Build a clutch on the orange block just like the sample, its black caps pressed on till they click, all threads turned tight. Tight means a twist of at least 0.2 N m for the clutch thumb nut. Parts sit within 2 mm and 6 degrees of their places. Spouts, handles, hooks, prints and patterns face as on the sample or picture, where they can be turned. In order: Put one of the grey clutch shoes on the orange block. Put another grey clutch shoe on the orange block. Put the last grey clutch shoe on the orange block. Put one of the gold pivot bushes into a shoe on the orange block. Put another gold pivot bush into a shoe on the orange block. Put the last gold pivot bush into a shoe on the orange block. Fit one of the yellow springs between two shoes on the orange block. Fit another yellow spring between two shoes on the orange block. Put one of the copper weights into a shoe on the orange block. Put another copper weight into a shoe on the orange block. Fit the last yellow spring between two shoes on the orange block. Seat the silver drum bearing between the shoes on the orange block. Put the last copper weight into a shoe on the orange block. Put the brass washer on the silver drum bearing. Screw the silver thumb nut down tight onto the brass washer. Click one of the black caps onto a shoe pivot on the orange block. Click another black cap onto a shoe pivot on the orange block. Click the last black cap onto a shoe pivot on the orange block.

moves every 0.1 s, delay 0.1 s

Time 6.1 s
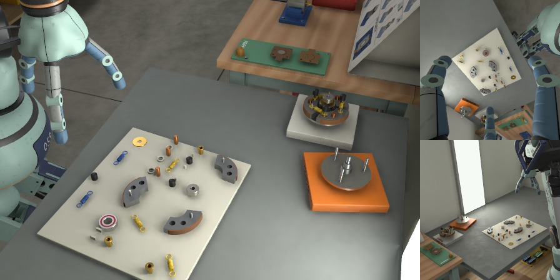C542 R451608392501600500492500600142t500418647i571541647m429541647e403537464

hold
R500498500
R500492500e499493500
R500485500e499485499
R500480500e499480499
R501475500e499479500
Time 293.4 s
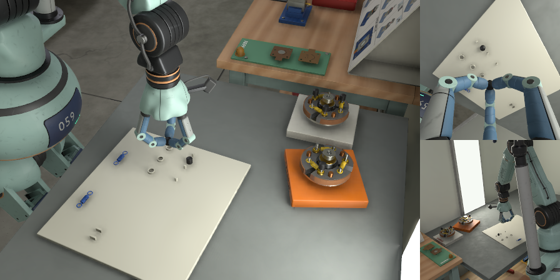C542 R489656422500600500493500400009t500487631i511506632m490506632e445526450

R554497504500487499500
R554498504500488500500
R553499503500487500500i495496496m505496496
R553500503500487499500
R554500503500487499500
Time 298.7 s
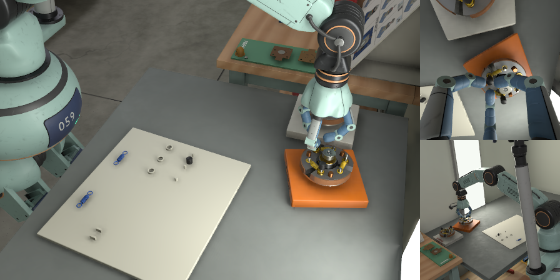C542 R559660428500600500549500413016t500484633i514508633m486508633e480568450

Rt500505500i495498500m504497500
Rt500505500i495497500m505497500
Rt500505500i496497500
Rt500505500i495497500m505498500
Ri498499500m503499500
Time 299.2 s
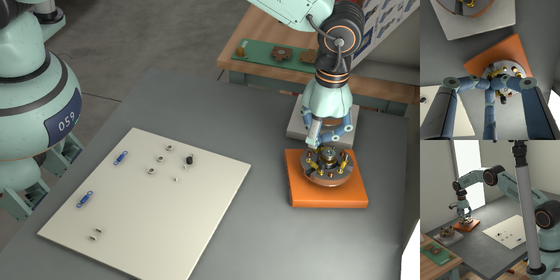C542 R559660428500600500549500413000t500492633i507504634m492504633e480568450

Rt500503498i496498497m504498497
Rt500503498i495497497m504497497
hold
R500501500t500503498
R500503500i496497497
R500506500
R500509500
R499513500t500506497i493495495m508496495
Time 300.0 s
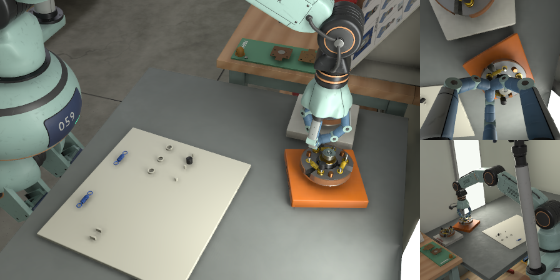C542 R559660428501600500549499413000t500493633i506504633m493504633e480568450

R499517500500500501500t500511492i486491488m515492488
R499521500t500516488i480488481m521488481
R499522500
R499524500
R499525500
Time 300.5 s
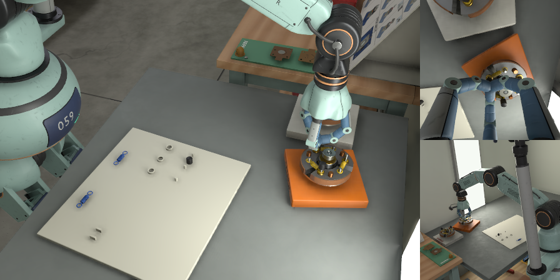C542 R559661428502600500549499413000t500494630i505504630m494503630e481569450

R499526500
Rm520489484
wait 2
R499518500
R499510500
R499504500
R499500500
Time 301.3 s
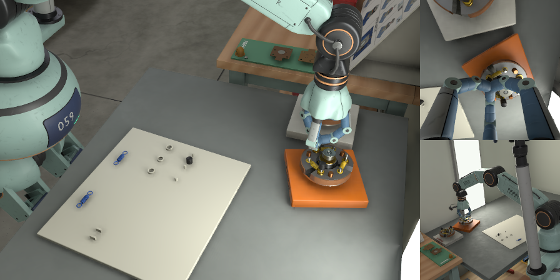C542 R559661428501600500549499413000t500494630i505504631m494503631e480568450

hold
Ri480488481m520488482
hold
R500501500
Rm519489482
R500500500t500509492i487492487m513492487
R500499500t500498498i499499496m501499496
Rt500490501i508504500m492504500
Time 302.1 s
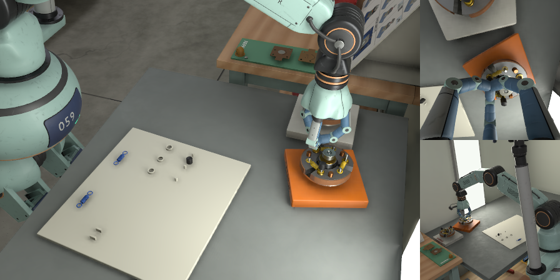C542 R559661428500600500549500413000t500494631i505503632m494503631e480568450

Rt500490502i509505501m492505501
R500502500
R500504500
R499506500t500499500
R499506500
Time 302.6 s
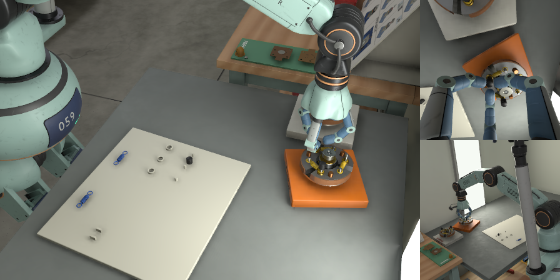C542 R559662428500600500549500413016t500484633i514508633m486508632e480569450

R500505500
hold
R500501500
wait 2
Rt500505500i496497500m504498500
hold
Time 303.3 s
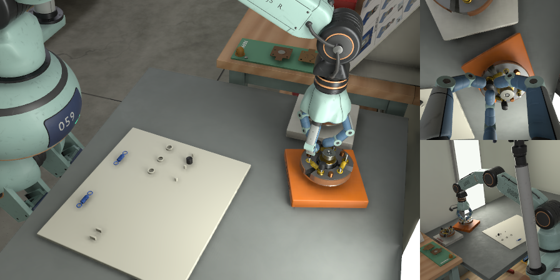C542 R559663428500600500549500413016t500484633i514508633m486508632e481569450

Rt500505500i495497500m504498500
Rt500500499i499500500m500499500
Rt500502498i496498497m503498497
Rt500505496i494496494m506496495
Rt500507496i492495494m508495494
hold
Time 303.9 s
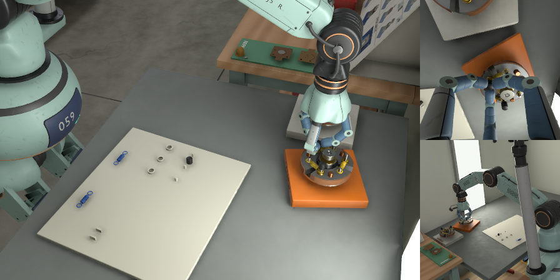C542 R559663428500600500549500413009t500487632i511506632m490506632e481569450

hold
hold
R500499500
R500498500
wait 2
Rt500504497i495497496m505497497
Rt500502499i498499499m502499499
Rt500499500i501501500m499500500
Rt500497500i503502500m497501500
hold
Rt500498499m498501499
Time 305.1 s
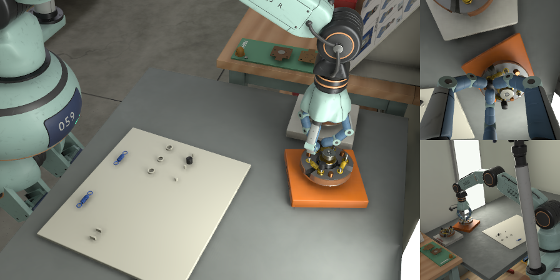C542 R559663428500600500549500413015t500484633i513508633m487507632e481569450

Rm499501500
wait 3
R500494500t500498500i502501500m498501500
R498487500
R487484502500496500500
R474486505500490500500
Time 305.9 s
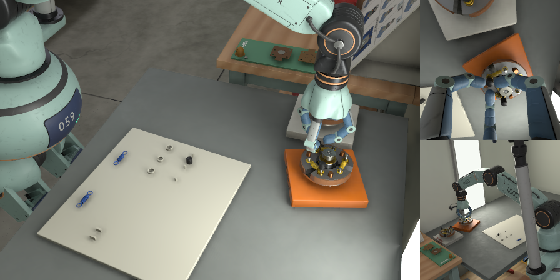C542 R558659428500600500549500413019t500482632i515509633m485509632e479564450

R461489508500481500500
R452493510500473500500
R447496511500468501500
R446499511500467501500
R446502511500466501500
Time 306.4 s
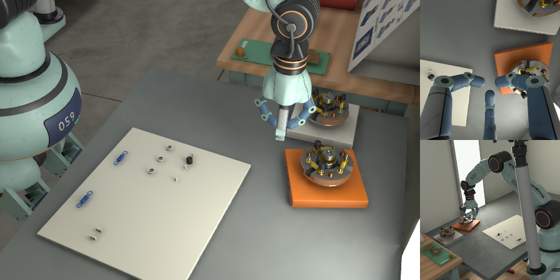C542 R534655432501600499582499443020t500482632i516509633m485509632e464541453

R445503512501465501500
R445505512501465501500
R446508511500466501500
R450511510500465502500
R454513510500465502500
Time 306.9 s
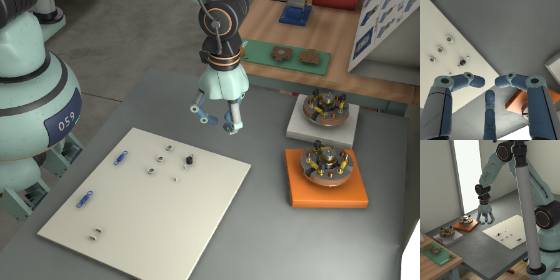C542 R505658437501600500600499504020t500482632i516509633m485509632e451528456

R462515508500467501500
R471516506500470500500
R482517504501478501500
R490516502501485501500
R496510501500493501500
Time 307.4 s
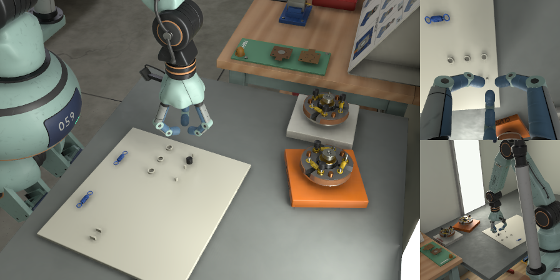C542 R489667441500600500585500553020t500482632i516509633m485509632e450528455

hold
R499500500
R500500500500500500500
hold
hold
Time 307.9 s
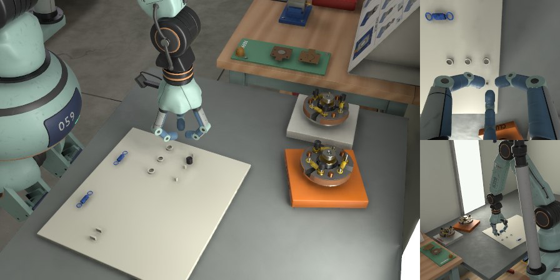C542 R488668441500600500582500557020t500482632i516509633m485509632e451529455

hold
B502498500
B508491500
B514484500
B517481500
B515483500
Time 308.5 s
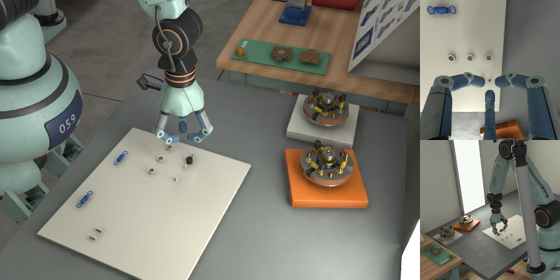C542 R491668435500600500582500557020t500482632i516509633m485509632e454529448

B508491500
hold
hold
hold
hold
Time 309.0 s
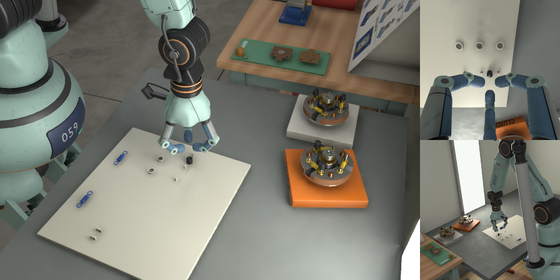C542 R492668431500600500582500557020t500482632i516509633m485509632e455529445

hold
hold
R500505499500501500500
R501511498
R501512498500501500500
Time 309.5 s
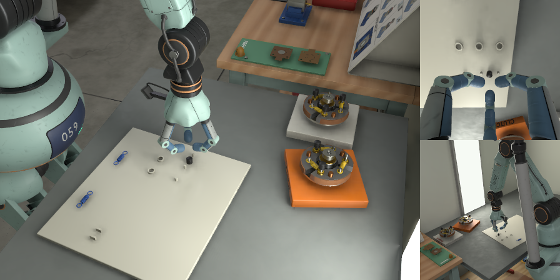C542 R492670431500600500583500556020t500482632i516509633m485509632e457530444

R501509500
R500505501
R500502500
hold
hold
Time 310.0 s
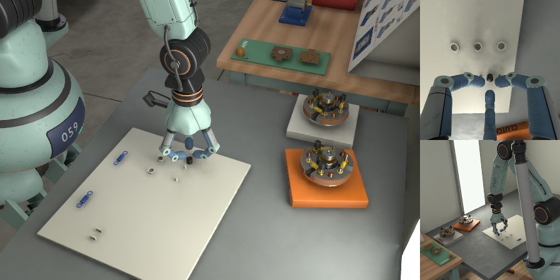C542 R493673431500600500583500556020t500482632i516509633m485509632e458532444

hold
R499503501
R499506501
R500509501
R500509500
R500508500
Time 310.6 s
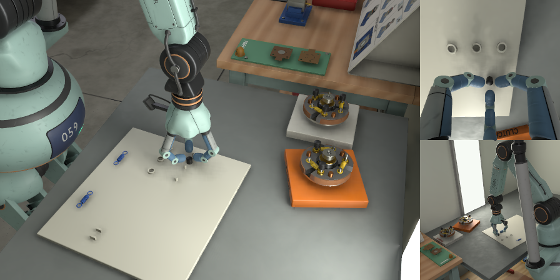C542 R492676431500600500583500556020t500482632i516509633m485509632e461534443

R500507500
R500505500
R500503500
hold
hold
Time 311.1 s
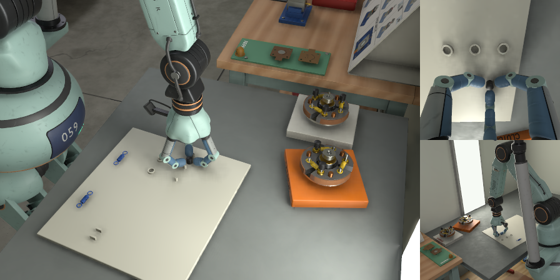C542 R492679431500600500583500556020t500482632i516509632m485509632e462536442

hold
Rt500505500i496498500m504498500
hold
Rt500505500i496498500
Rt500504500i495498500m504498500
Rt500502500m501499500
Rt500500499i498499498m502499499
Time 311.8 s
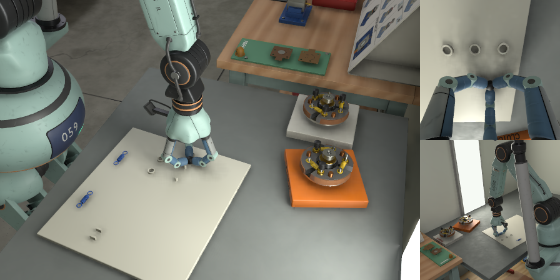C542 R492679431500600500583500556011t500487633i512506633m488507633e462536442

Rt500502497i496498496m504497496
Rt500504496i494496494m507496494
Rm507496495
Rt500504498i494497496
Rm506497497
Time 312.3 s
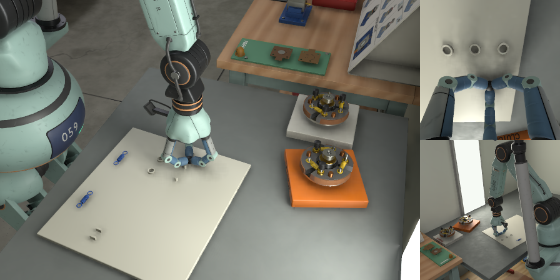C542 R493679431500600500583500556009t500487631i511506631m489506631e462536442

hold
Ri495497497
R500496500
R500490500
R501482500
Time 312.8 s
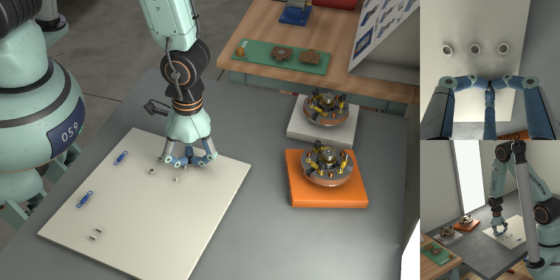C542 R493678431500600500583500556009t500487631i511506631m489506631e461534443

R502473499
R511468498500499500500
R526468496500497500500
R539472494500495500500
R547478492500493500500
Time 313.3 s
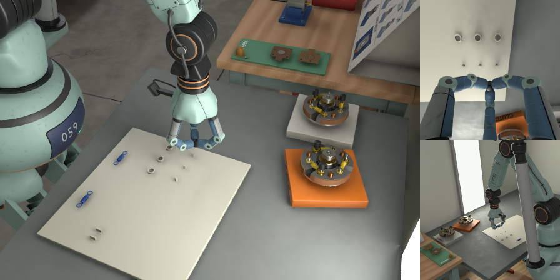C542 R500662430500600500581500558009t500487631i511506631m489506631e455528446

R551484492500492500500
R553489492500491500500
R554491492500491500500
R554493491500491500500
R554496491500491499500
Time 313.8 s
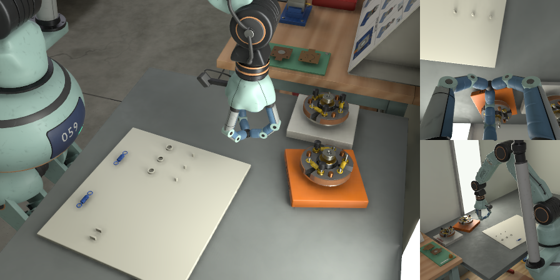C542 R528655426499600500571501570009t500487631i511506631m489506631e466538445

R555498491500492499500
R554499492500492499500
R553500492499491499500
R549502492499491499500
R543504493500492499500
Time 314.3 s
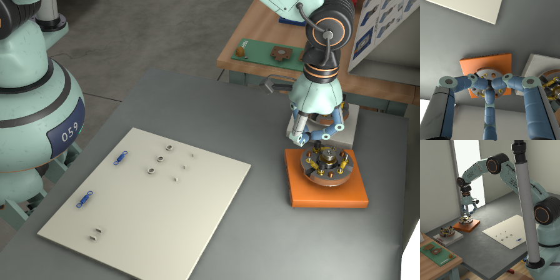C542 R557654422499600500559501581009t500487631i511506631m489506631e481560443

R536506494500494498500
R529507495500496498500
R519508497500497499500
R509510499
R503507500
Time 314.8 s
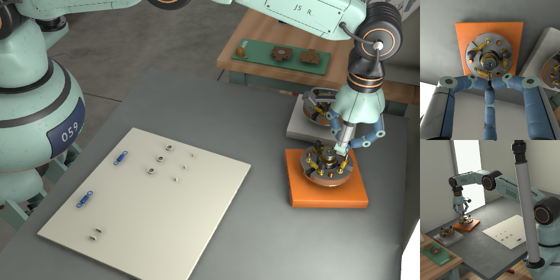C542 R572658420500600500551500586009t500487631i511506631m489506631e489582442

R501503500
hold
hold
hold
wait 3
R499504500
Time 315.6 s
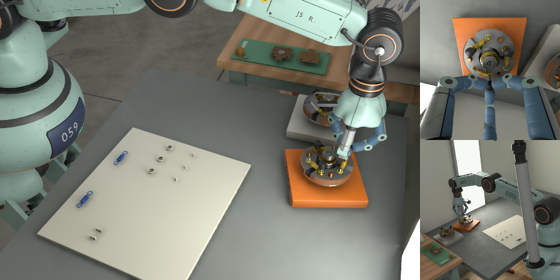C542 R572659420500600500551500586009t500487631i511506631m489506631e489582442

R499507499
R500506499499500500500
R501504500
R500504501
R500504500
